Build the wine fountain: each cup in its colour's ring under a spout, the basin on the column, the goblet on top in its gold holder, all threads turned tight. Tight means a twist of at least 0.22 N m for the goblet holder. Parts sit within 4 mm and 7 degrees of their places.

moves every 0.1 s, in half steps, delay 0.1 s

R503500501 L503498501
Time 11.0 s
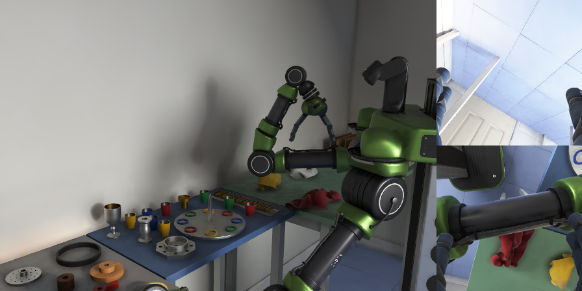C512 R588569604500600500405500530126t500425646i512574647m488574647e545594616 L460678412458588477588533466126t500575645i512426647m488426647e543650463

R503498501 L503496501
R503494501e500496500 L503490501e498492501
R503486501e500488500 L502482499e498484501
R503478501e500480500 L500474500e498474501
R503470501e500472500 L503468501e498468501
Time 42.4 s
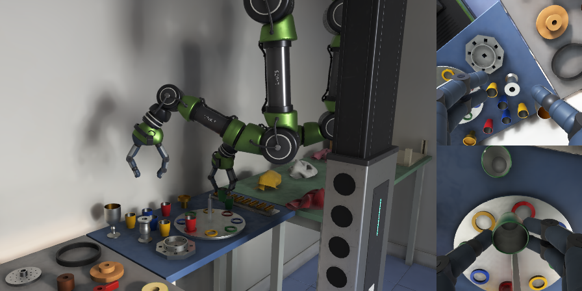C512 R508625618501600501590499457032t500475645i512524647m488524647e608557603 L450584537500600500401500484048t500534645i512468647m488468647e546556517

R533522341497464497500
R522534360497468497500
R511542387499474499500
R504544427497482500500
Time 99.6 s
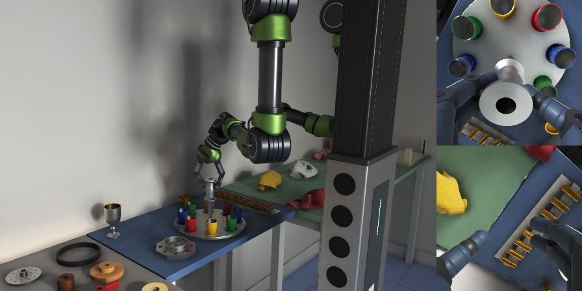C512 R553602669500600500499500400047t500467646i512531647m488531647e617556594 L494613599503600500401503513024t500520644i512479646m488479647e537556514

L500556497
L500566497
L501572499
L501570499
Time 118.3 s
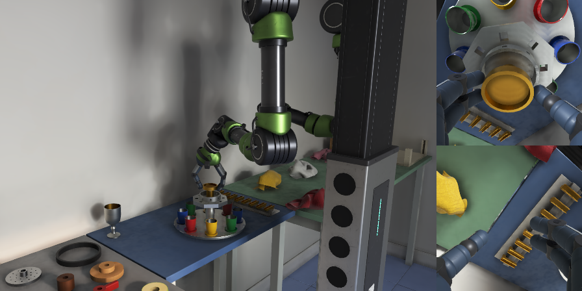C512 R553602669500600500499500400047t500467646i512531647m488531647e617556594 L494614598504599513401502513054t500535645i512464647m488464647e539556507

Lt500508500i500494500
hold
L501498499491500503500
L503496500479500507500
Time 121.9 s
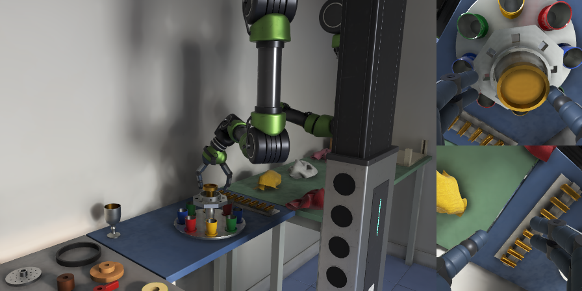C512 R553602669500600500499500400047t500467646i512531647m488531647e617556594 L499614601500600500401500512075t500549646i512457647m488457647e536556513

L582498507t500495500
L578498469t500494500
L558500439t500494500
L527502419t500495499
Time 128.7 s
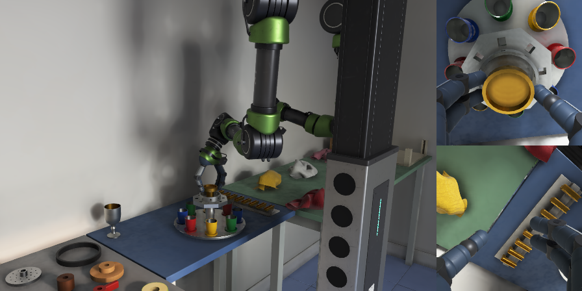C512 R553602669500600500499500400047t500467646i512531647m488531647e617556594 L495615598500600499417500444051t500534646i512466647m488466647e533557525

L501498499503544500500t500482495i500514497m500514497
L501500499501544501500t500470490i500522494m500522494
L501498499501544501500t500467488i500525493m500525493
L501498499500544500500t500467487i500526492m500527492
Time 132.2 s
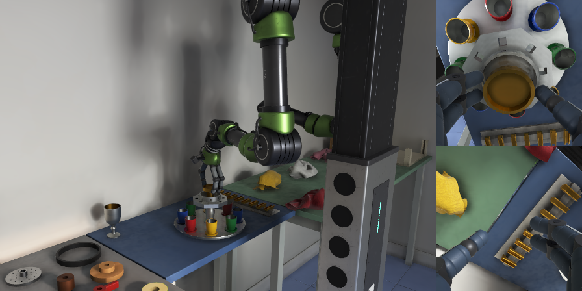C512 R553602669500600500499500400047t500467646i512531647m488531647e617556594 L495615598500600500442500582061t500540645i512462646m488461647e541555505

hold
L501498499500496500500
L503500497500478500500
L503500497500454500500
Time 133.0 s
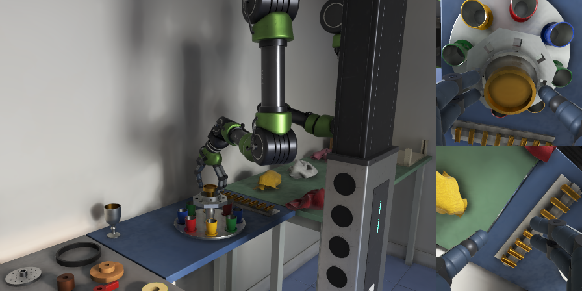C512 R553602669500600500499500400047t500467646i512531647m488531647e617556594 L495615598500600500417500556066t500542645i512459646m488460647e539556507

L500498500501386501500
L500498500501386501500
L501498499499390501500
L501498499499396501500
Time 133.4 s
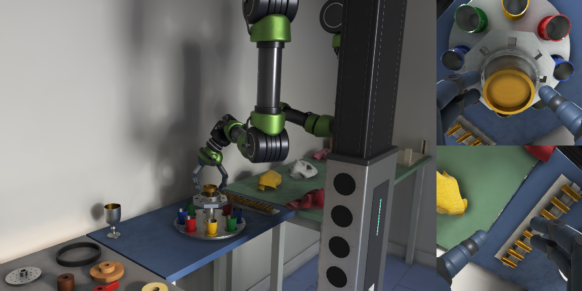C512 R553602669500600500499500400047t500467646i512531647m488531647e617556594 L495615598500600501401500484066t500542645i512459646m488460647e536557516

L501498499499408499500
L500498497500424500500
L500498497499452499500
hold
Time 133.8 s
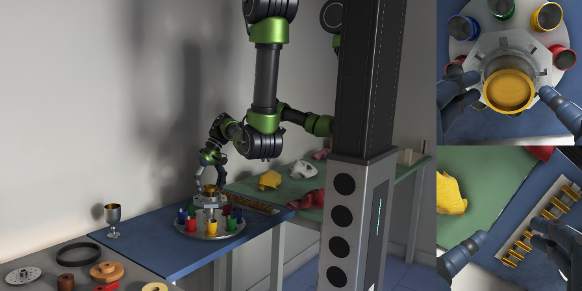C512 R553602669500600500499500400047t500467646i512531647m488531647e617556594 L495615598500600501423500436066t500542645i512459646m488460647e533557525

L502498496499492499500
L501498499500498500500
hold
L501500499t500495500i500504500m500504500
Li500505500m500505500
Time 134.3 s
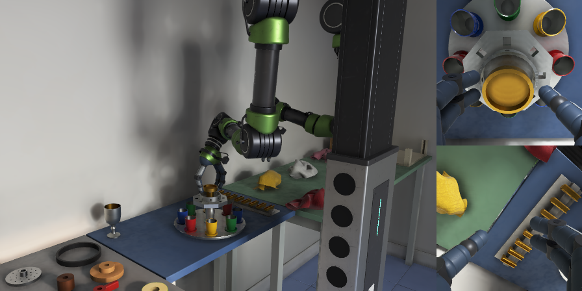C512 R553602669500600500499500400047t500467646i512531647m488531647e617556594 L495615598500600500427500431066t500542645i512459646m488460647e532556527

Lt500495500i500505500m500505500
L501500499t500495500i500505500m500505500
Lt500495500i500505500m500505500
Lt500495500i500505500m500505500
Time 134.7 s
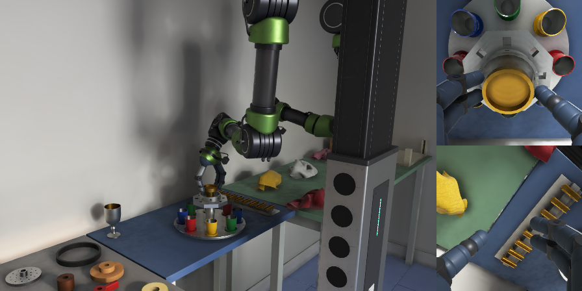C512 R553602669500600500499500400047t500467646i512531647m488531647e617556594 L495615598500600500427500431055t500537645i512464646m488465647e532556527

Lt500496500i500505500m500501500
Lt500495499m500505499
Lt500482496i500513497m500514497
Lt500471490i500522494m500523494
Lt500469489i500525493m500525493
Lt500468488i500526492m500526492
L501498499500502500500m500527492
L501498499500516500500t500469489
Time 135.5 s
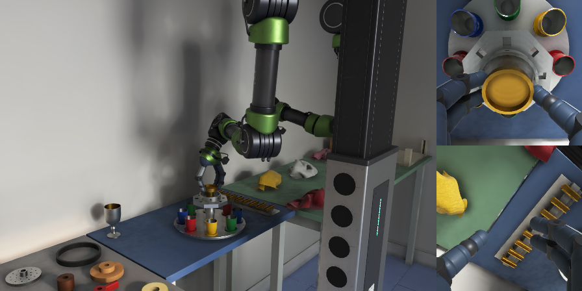C512 R553602669500600500499500400047t500467646i512531647m488531647e617556594 L495615598500600500427500431047t500532644i512468646m488468646e532556527

L501498499500530500500
L501498499501540501500
L501498499501542501500
L501498499501544501500
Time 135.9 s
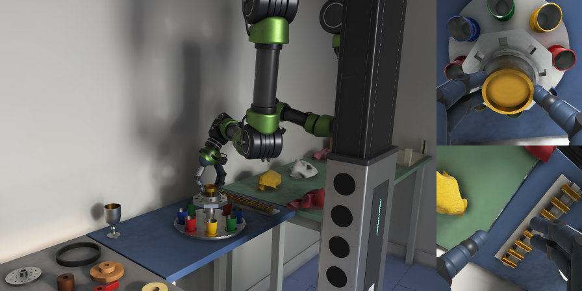C512 R553602669500600500499500400047t500467646i512531647m488531647e617556594 L495615598501600500419500442046t500532644i512468646m488468646e533557525

L501498499500544500500
L501498499499544501500
L501498499499544501500
L501498499501544501500
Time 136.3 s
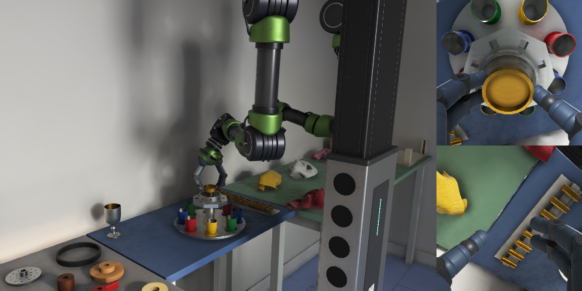C512 R553602669500600500499500400047t500467646i512531647m488531647e617556594 L495615598501600500407501462046t500532644i512468646m488468646e534557521

L501498499501544501500
L501498499501542501500
L501498499500542500500
L501498499500544500500
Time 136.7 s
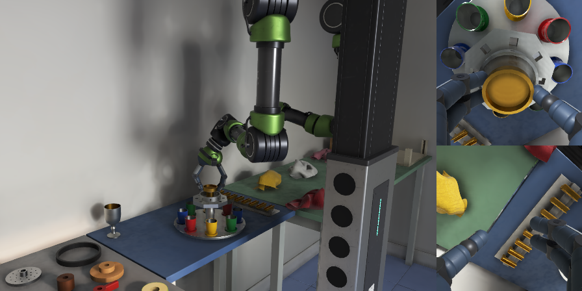C512 R553602669500600500499500400047t500467646i512531647m488531647e617556594 L495615598500600500400500491046t500532644i512468646m488468646e536557516

L501498499500544500500
L501498499501544501500
L501498499501544501500
L501498499501544501500
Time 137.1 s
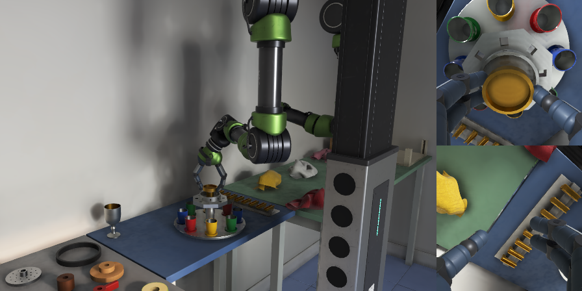C512 R553602669500600500499500400047t500467646i512531647m488531647e617556594 L495615598500600500401500516046t500532644i512468646m488468646e537556513

L501498499500542500500
L503498500500534500500
L503498497501526501500
L503498497501520501500
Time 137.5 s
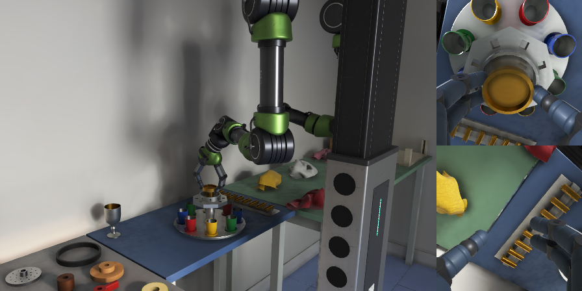C512 R553602669500600500499500400047t500467646i512531647m488531647e617556594 L495615598500600500408500539046t500532644i512468646m488468646e538556510

L501498499500500500500
hold
hold
hold
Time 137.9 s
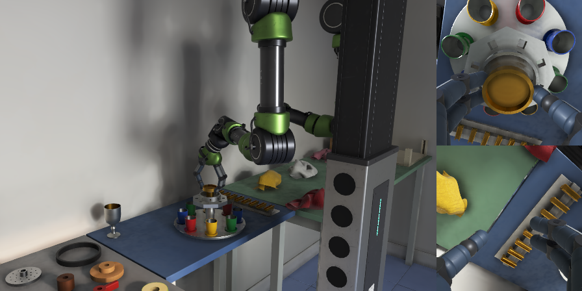C512 R553602669500600500499500400047t500467646i512531647m488531647e617556594 L495615598500600500410500543046t500532644i512468646m488468646e538556509

hold
Lt500472491i500524494m500524494
Lt500487497i500511498m500511498
Lt500501500i500499500m500499500
Lt500502500i500498500m500498500
Lt500502500i500497500m500497500
Lt500503500i500497500m500497500
Lt500507500i500493500m500493500
Lt500507501i500494500m500494500
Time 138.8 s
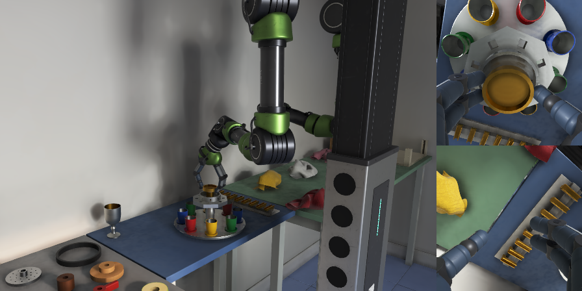C512 R553602669500600500499500400047t500467646i512531647m488531647e617556594 L495615598500600500409500542053t500535645i512465646m488465646e538556509

hold
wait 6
L503498497
hold
hold
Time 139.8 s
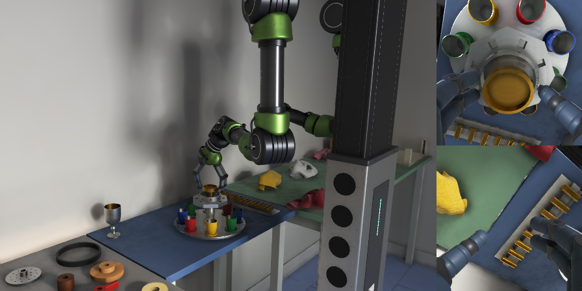C512 R553602669500600500499500400047t500467646i512531647m488531647e617556594 L495615598500600500409500542066t500542645i512459646m488459646e538556509

hold
R517498509 L500480500
R535498522 L501464507
R561498541 L506458538500504500500
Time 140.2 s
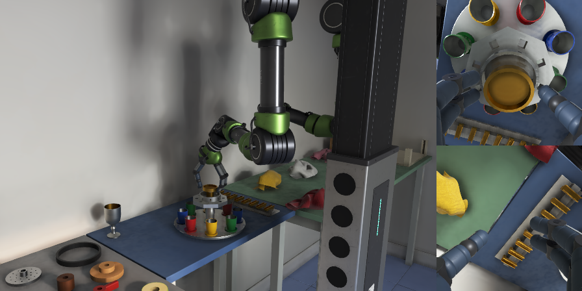C512 R554602670500600500499500400047t500467646i512531647m488531647e617556594 L495613598500600500409500542066t500542645i512459646m488459646e538556509

R579498554 L514466575500510500500t500496500i500504500m500504500
R585500557 L530480615500516500500t500488500i500512500m500512500
R578500553 L546492641500518500500t500488500i500512500m500512500
R561500541 L563506653500520500500t500488500i500512500m500512500
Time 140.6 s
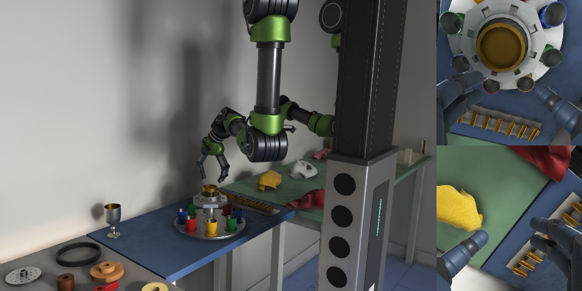C512 R567602678500600500499500400047t500467646i512531647m488531647e616555591 L498608612500600500412500548053t500535646i512466647m488465647e535557518

R543498528 L574518653500520500500t500488500i500512500m500512500
R524498516 L583534642503520500500i500508500m500508500
L588548629503518500500t500492498i500506499m500506499
R504498499 L584564605503516500500t500497500i500503500m500503500
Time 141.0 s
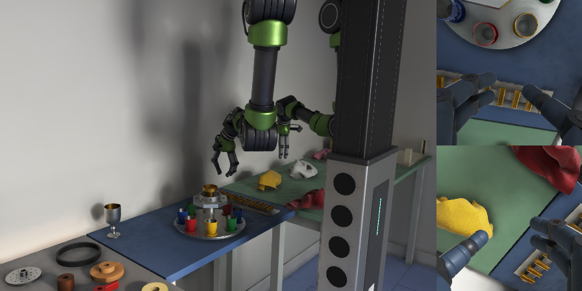C512 R574602684500600500499500400047t500467646i512531647m488531647e614555590 L510612639500600499419500558027t500522646i512478647m488478647e532555540

L576574585501514499500t500494498i500505499m500505499
L562586559501510499500t500484494i500512496m500512496
L549590539501508499500t500498500i500501500m500501500
L531584520t500493498i500506499m500506499
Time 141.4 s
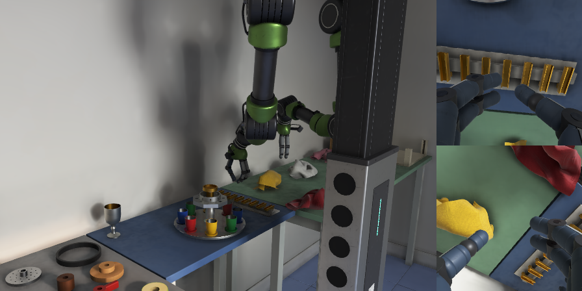C512 R574602684500600500499500400047t500467646i512531647m488531647e614555590 L522623653500600499423500564014t500515643i512483645m488483645e535549557

L517570509t500509504i500496503m500496503
L507552502503502500500i500497502
L503534497m500496501
L503518497t500503501i500498500
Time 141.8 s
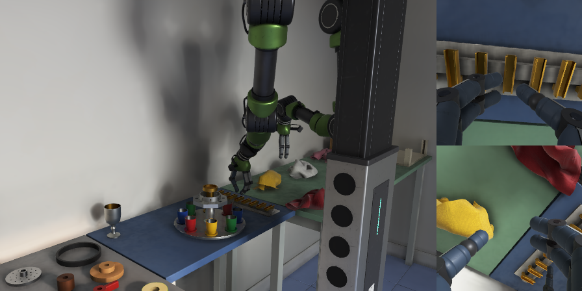C512 R574602684500600500499500400047t500467646i512531647m488531647e614555590 L526638656500600500425500566017t500518645i512483647m488483647e536545566

hold
hold
L500498497
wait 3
R499498496
L497498497
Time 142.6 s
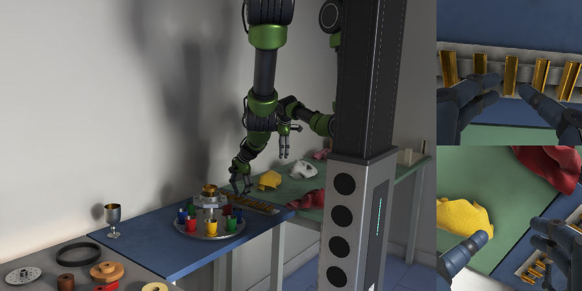C512 R574602684500600500499500400047t500467646i512531647m488531647e614555590 L526639656500600500425500566020t500519646i512482646m488482646e537544567

hold
hold
hold
L503510497
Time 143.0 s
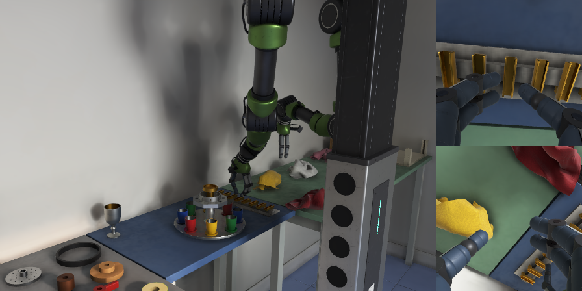C512 R574602684500600500499500400047t500467646i512531647m488531647e614555590 L526639656500600500425500566020t500519646i512482646m488482646e536544567

L503522497
L501528499
L501526499
R499498499 L500516497
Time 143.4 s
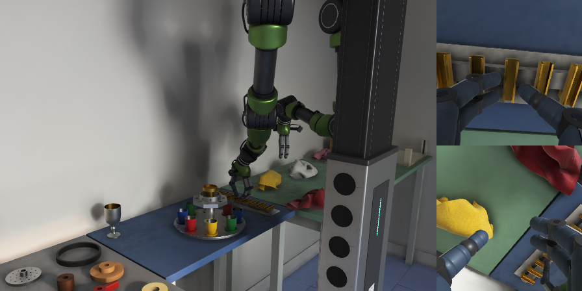C512 R574602683500600500499500400047t500467646i512531647m488531647e614555590 L526643656500600500425500566020t500519646i512482646m488482646e537543570

hold
hold
L502502496499500499500t500496500i500504500m500504500
Lt500495500i500505500
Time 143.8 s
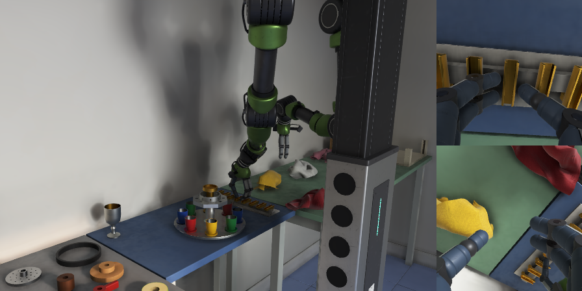C512 R574602684500600500499500400047t500467646i512531647m488531647e614555590 L526644656500600500425499566020t500519645i512482646m488482646e537541572

Lm500504500
Lt500495500i500505500m500504500
L500502494t500499500i500505500m500505500
Lt500498499i500501499m500501499
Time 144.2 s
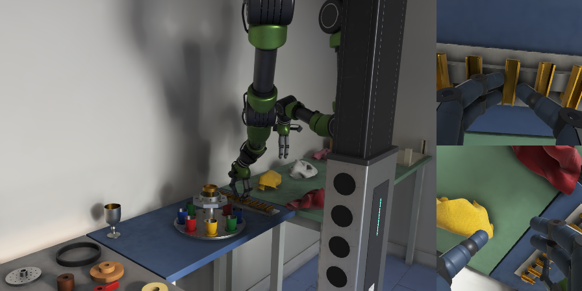C512 R574602684500600500499500400047t500467646i512531647m488531647e614555590 L526644656500600500425500566012t500516646i512486647m488486647e537541572

Lt500493497i500504498m500504498
Lt500488495i500507497m500506497
Lt500487495i500508497m500508497
Lt500489496i500509497
hold
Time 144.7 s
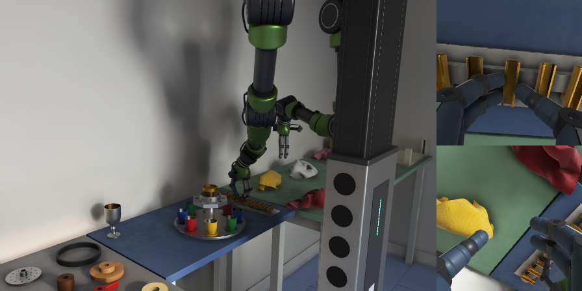C512 R574602684500600500499500400047t500467646i512531647m488531647e614555590 L526644656500600500425500566010t500514645i512487646m488486646e537541572

hold
L500492497
L500482497
L499462496506490500500
L497446491511478500500
L492432483518456499500
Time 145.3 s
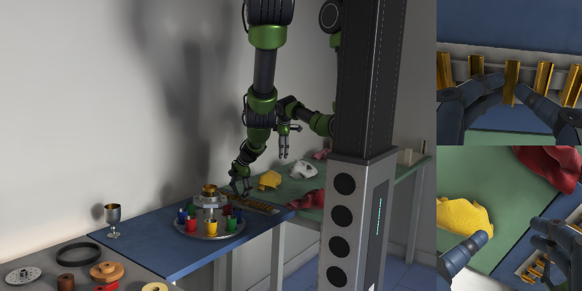C512 R574602684500600500499500400047t500467646i512531647m488531647e614555590 L526642656500600500424500565010t500514645i512487647m488486646e537543569

L485428473526436498500
L478436466531418495500
L475448460534410489500
L471458458536404485500
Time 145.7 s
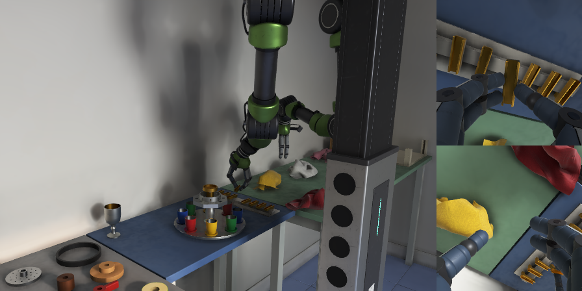C512 R574602684500600500499500400047t500467646i512531647m488531647e614555590 L524632653499599511409495542010t500514645i512487647m488486646e537549556

L470466457534404481500
L468474455532404478500
L470478457532404475500
L470482457529404470500
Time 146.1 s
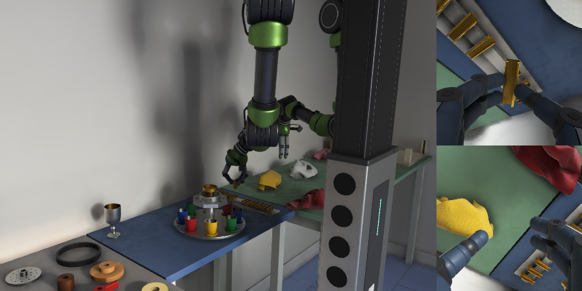C512 R574602684500600500499500400047t500467646i512531647m488531647e614555590 L519624646496594533402503479010t500514645i512487647m488486646e536553547

L470484457526404467500
L470486457523406464500
L470488457521406461500
L470490457516406459500
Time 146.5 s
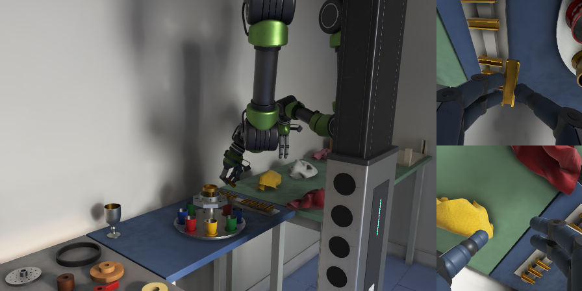C512 R574602684500600500499500400047t500467646i512531647m488531647e614555590 L514621639491589545432527432010t500514645i512487647m488486646e534554541

L470490457512406458500
L470490460508406456500
L470492460504404455500
L470492460500404456500
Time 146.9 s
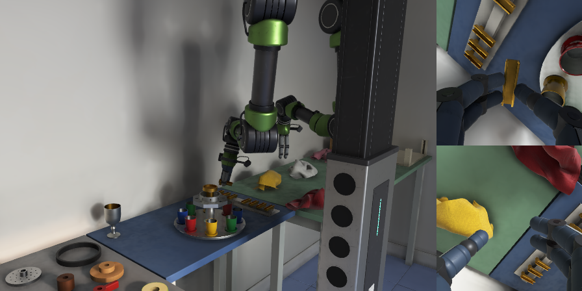C512 R574602684500600500499500400047t500467646i512531647m488531647e614555590 L508619632486588546488545411010t500514645i512487647m488486646e532555537

L470492460495404457500
L468494461491404459500
L470494463488404462500
L470496463485404464500
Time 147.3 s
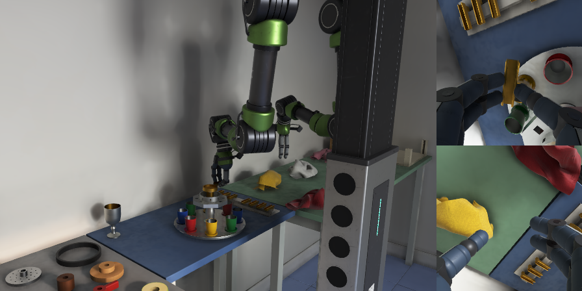C512 R574602684500600500499500400047t500467646i512531647m488531647e614555590 L503618625486592536550539422010t500514645i512487647m488486646e529555537

L471496461482404467500
L471496464479406470500
L472496465478410474500
L478498471478420480500
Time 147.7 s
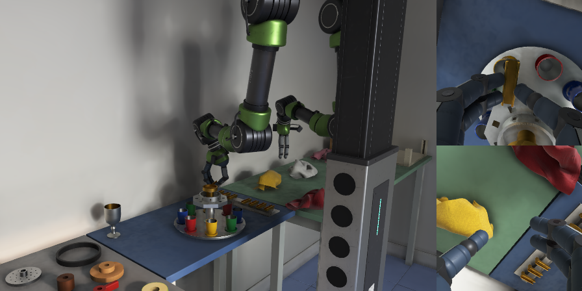C512 R574602684500600500499500400047t500467646i512531647m488531647e614555590 L497618619489598519591518461010t500514645i512487647m488486646e526555538

L484498477481432485500
L489500486485450490500
L495502491489466494500
L499502496494482497500
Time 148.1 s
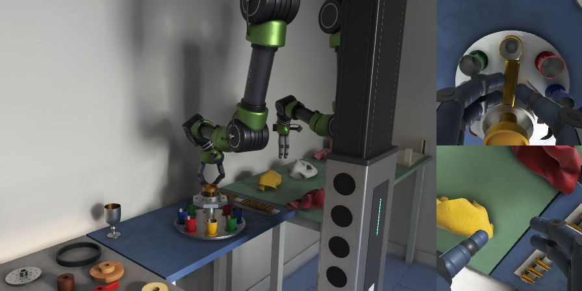C512 R574602684500600500499500400047t500467646i512531647m488531647e614555590 L494618615495600503600505502010t500514645i512487647m488486646e524554538

hold
Lt500491497i500510496m500509497
hold
hold
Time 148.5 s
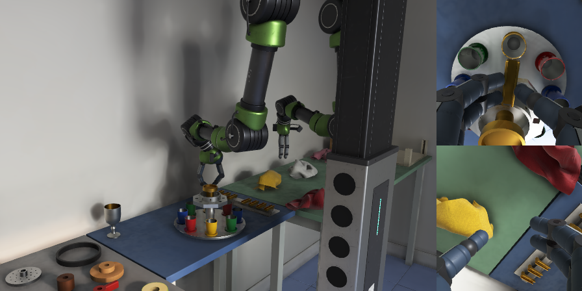C512 R574602684500600500499500400047t500467646i512531647m488531647e614555590 L494618614496600500599504510010t500514645i512487647m488487646e523554539

L500500497501500501500
L501500499501500504500
L501502499
L503506497
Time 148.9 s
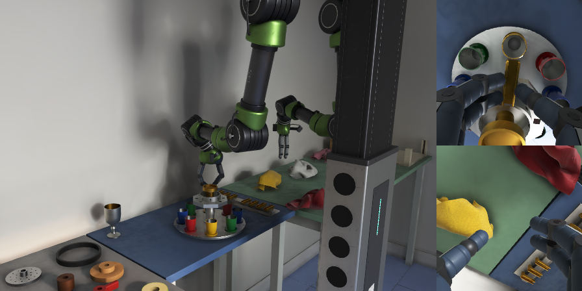C512 R574602684500600500499500400047t500467646i512531647m488531647e614555590 L494618614495600501599505510010t500515645i512487646m488487646e524554538

L502512496
L500514497
L500514497
L500514497
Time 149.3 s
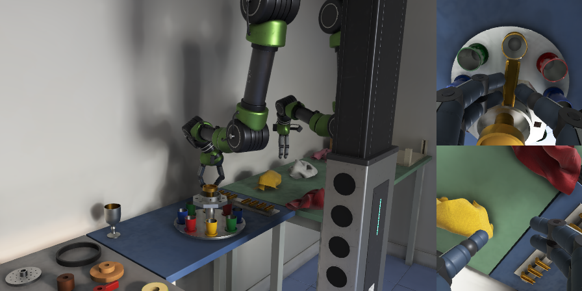C512 R574602684500600500499500400047t500467646i512531647m488531647e614555590 L494620614494600501599506510010t500514645i512487646m488487646e524554538

L501512499
L501508499
hold
L501498499
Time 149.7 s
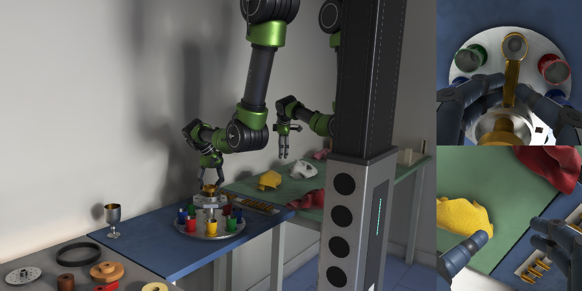C512 R574602684500600500499500400047t500467646i512531647m488531647e614555590 L494622614494600501599506510010t500514645i512487646m488487646e524554538

hold
hold
hold
hold
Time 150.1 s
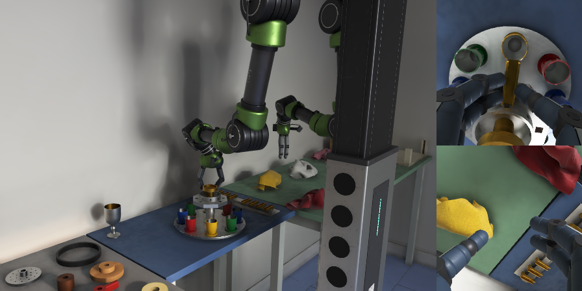C512 R574602684500600500499500400047t500467646i512531647m488531647e614555590 L494622614494600501599506510010t500514645i512487646m488487646e524554538

hold
L500498497t500494498i500506498m500505498
Lt500499500i500501500m500501500
Lt500501500i500499500m500499500
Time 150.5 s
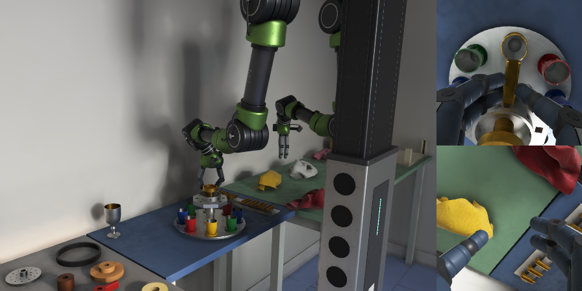C512 R574602684500600500499500400047t500467646i512531647m488531647e614555590 L494622614494600501599506509010t500515645i512487646m488487646e524554538

Lt500502500i500497500m500497500
L501498499t500503500i500497500m500497500
hold
hold
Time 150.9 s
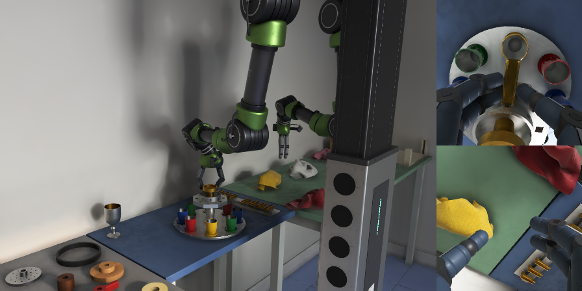C512 R574602684500600500499500400047t500467646i512531647m488531647e614555590 L494622614494600501599506510014t500517645i512485647m488485647e524554538

Li500498500m500499500
hold
L503490497500502500500m500499500
L507474499500506500500
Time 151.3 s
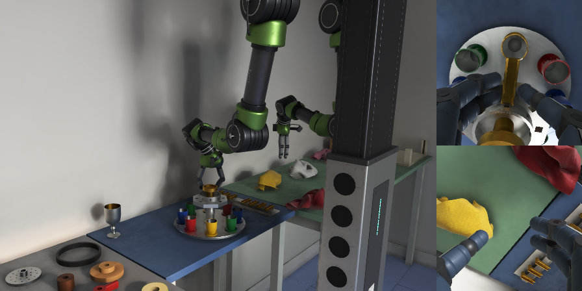C512 R574602684500600500499500400047t500467646i512531647m488531647e614555590 L494622614494600501599506510019t500519646i512483647m488483647e524554538

L532466505500516500500
L569468517499528499500
L610478525497540497500t500501500
L641488534497550497500
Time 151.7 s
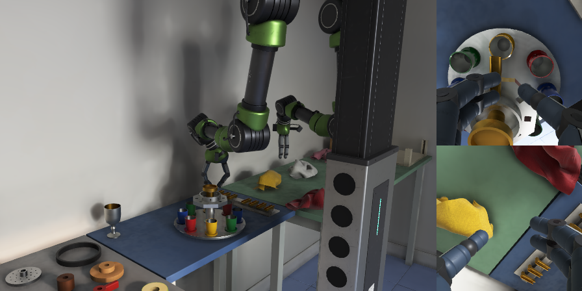C512 R574602683500600500499500400047t500467646i512531647m488531647e614555590 L501617616495600501600505498019t500519646i512482647m488482647e525554538

L658502537496556496500
L665514539497560494500
L662528539497560494500
L659544539500558494500
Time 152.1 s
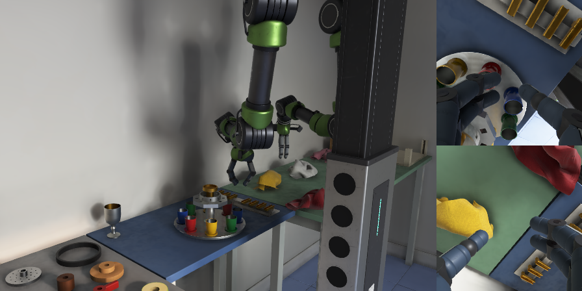C512 R574602684500600500499500400047t500467646i512531647m488531647e614555590 L528617623497600500594503465020t500519646i512482647m488482647e529554543

L641560534499552496500
L614574527499542496500
L580578517499530496500
L546572508502520496500
